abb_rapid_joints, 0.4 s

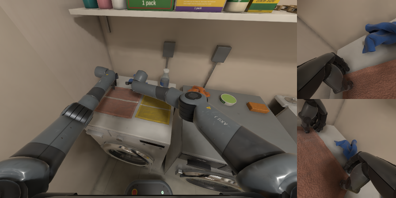R joints 77 7 -81 42 52 -50 60, 742 77 867, -1 2 -100, 99 10 0, 31, tips 17 23 123, 26 71 124, 6 70 124, -15 71 121. L joints 58 23 -23 37 28 -54 18, 799 294 868, -1 0 -100, -100 -10 1, 30, tips 17 -24 124, 26 -70 125, 6 -70 124, -15 -71 121. Torso joints 644. Base. Head 0 46. Camera 129 0 1400, 70 0 -72, 0 -100 0
T_ROB_R: MoveAbsJ [77.0,6.9,-81.0,42.0,52.4,-50.4,59.5], vmax, fine, tool0;
T_ROB_R: g_MoveTo 30.5;
T_ROB_R: Set_thumb [17.0,23.5,123.4];
T_ROB_R: Set_index [25.7,70.8,124.4];
T_ROB_R: Set_middle [5.6,70.2,124.4];
T_ROB_R: Set_ring [-14.7,70.7,120.9];
T_ROB_L: MoveAbsJ [58.1,22.8,-22.7,36.5,28.5,-54.0,17.9], vmax, fine, tool0;
T_ROB_L: g_MoveTo 30.3;
T_ROB_L: Set_thumb [16.7,-23.6,123.7];
T_ROB_L: Set_index [25.7,-70.4,124.9];
T_ROB_L: Set_middle [5.6,-70.2,124.4];
T_ROB_L: Set_ring [-14.7,-70.6,121.1];
Set_torso [644.2];
Set_base [0.0,0.0,0.0];
Set_head [0.0,45.9];

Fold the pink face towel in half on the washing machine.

T_ROB_R: MoveAbsJ [76.4,8.2,-81.2,44.7,51.1,-50.9,61.1], vmax, fine, tool0;
T_ROB_R: g_MoveTo 0.0;
T_ROB_R: Set_thumb [19.9,54.1,113.1];
T_ROB_R: Set_index [24.6,54.6,120.2];
T_ROB_R: Set_middle [5.6,61.3,121.2];
T_ROB_R: Set_ring [-14.7,66.0,120.9];
T_ROB_L: MoveAbsJ [56.2,23.2,-22.3,39.7,27.6,-55.0,18.8], vmax, fine, tool0;
T_ROB_L: g_MoveTo 0.0;
T_ROB_L: Set_thumb [19.5,-51.0,115.3];
T_ROB_L: Set_index [24.4,-53.0,120.7];
T_ROB_L: Set_middle [5.6,-61.2,122.4];
T_ROB_L: Set_ring [-13.7,-63.6,121.2];
Set_base [0.2,0.0,0.0];
